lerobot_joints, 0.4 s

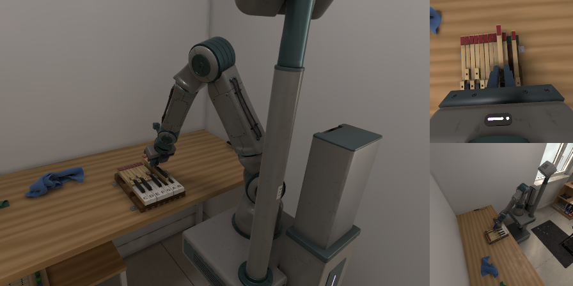R joints -50 22 -35 131 -28 -3 50, 533 125 100, 57 1 -82, 0 -100 -1, 11. Torso joints 450. Base. Camera -376 561 649, 70 -58 -41, -62 -78 5
{"j1.pos": -50.5, "j2.pos": 22.2, "j3.pos": -35.2, "j4.pos": 130.9, "j5.pos": -28.5, "j6.pos": -2.8, "j7.pos": 50.3, "grip.pos": 10, "t1.pos": 449.5, "forward.pos": 0.0, "left.pos": 0.0, "turn_left.pos": 0.0}

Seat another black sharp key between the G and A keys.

{"j1.pos": -50.9, "j2.pos": 25.0, "j3.pos": -35.8, "j4.pos": 131.4, "j5.pos": -27.5, "j6.pos": -5.7, "j7.pos": 50.4, "grip.pos": 0, "t1.pos": 449.6, "forward.pos": 0.0, "left.pos": 0.0, "turn_left.pos": 0.0}
